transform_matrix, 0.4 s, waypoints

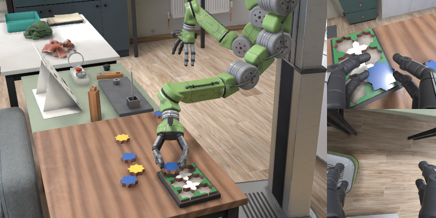R 334 -381 129, 19 -8 -98, 27 -95 14, 126, tips 18 -74 147, 18 74 147, -18 74 147, -18 -74 147. L 543 527 69, 14 75 -65, 98 -18 0, 38, tips 18 27 147, 18 -27 146, -18 -30 147, -18 29 147. Base. Camera 729 1825 852, -12 -90 -41, -99 14 -3
right matrix: 0.943 0.271 0.193 0.334 0.291 -0.953 -0.083 -0.381 0.162 0.135 -0.978 0.129; gripper: 0.126; thumb: 0.018 -0.074 0.147; index: 0.018 0.074 0.147; middle: -0.018 0.074 0.147; ring: -0.018 -0.074 0.147
left matrix: 0.118 0.984 0.137 0.543 0.638 -0.181 0.749 0.527 0.761 -0.001 -0.648 0.069; gripper: 0.038; thumb: 0.018 0.027 0.147; index: 0.018 -0.027 0.146; middle: -0.018 -0.030 0.147; ring: -0.018 0.029 0.147
base: 0.000 0.000 0.000

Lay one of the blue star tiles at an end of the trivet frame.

right matrix: 0.943 0.271 0.194 0.334 0.292 -0.953 -0.084 -0.381 0.162 0.136 -0.977 0.129
left matrix: 0.107 0.985 0.134 0.541 0.635 -0.171 0.753 0.530 0.765 0.004 -0.644 0.066; middle: -0.018 -0.011 0.142; ring: -0.018 0.012 0.143
